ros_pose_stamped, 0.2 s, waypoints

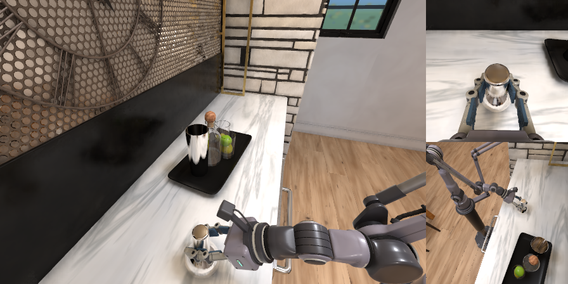R 303 373 69, 60 57 -55, 69 -73 -1, 39. Camera 80 442 491, 75 -36 -55, -43 -90 0
pose: {position: {x: 0.3030, y: 0.3726, z: 0.0691}, orientation: {x: -0.819, y: -0.324, z: -0.439, w: 0.177}}
gripper: {position: 0.0388}

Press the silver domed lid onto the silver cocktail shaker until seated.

gripper: {position: 0.0000}
